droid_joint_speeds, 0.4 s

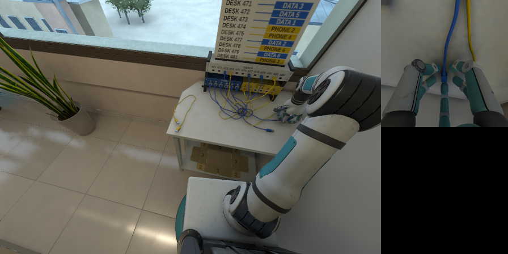R joints 31 28 93 -12 50 16, 561 -341 19, 6 -21 -98, 77 -62 18, 37, tips 0 -26 146, 25 -8 146, 15 22 146, -16 22 147, -26 -8 146. Torso joints 480. Base. Camera 13 193 616, 58 5 -81, 9 -100 0

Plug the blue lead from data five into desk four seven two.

[0.00, 0.00, 0.00, 0.00, 0.00, 0.00, 0.82, 0.000, 0.015, -0.002, -0.013, 0.004, -0.001, -0.009, -0.013, 0.000, -0.003, 0.002, 0.001, 0.013, 0.004, 0.000, 0.000, 0.000, 0.000, 0.000]
